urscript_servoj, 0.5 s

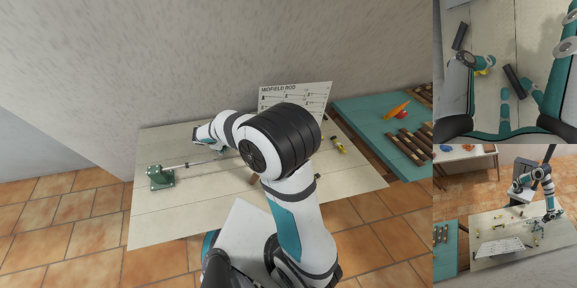R joints -63 33 109 127 -48 125, 430 396 875, 56 -22 -80, -74 29 -60, 60, tips 0 -38 147, 113 -37 129, 23 31 146, -22 31 147, -113 -37 129. Torso joints 630. Base. Camera 2 223 1563, 48 26 -84, 48 -88 0
servoj([-1.1005, 0.5772, 1.9032, 2.2083, -0.8432, 2.1872])
rq_move(158)
set_thumb([0.000, -0.038, 0.147])
set_index([0.113, -0.037, 0.129])
set_middle([0.023, 0.031, 0.146])
set_ring([-0.022, 0.031, 0.147])
set_little([-0.113, -0.037, 0.129])
set_torso([0.630])
set_base([0.000, 0.000, 0.0000])

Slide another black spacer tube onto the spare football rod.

servoj([-1.0899, 0.6239, 1.8982, 2.1693, -0.8120, 2.2301])
set_index([0.112, -0.037, 0.129])
set_middle([0.022, 0.030, 0.147])
set_ring([-0.022, 0.031, 0.146])
set_little([-0.112, -0.037, 0.129])
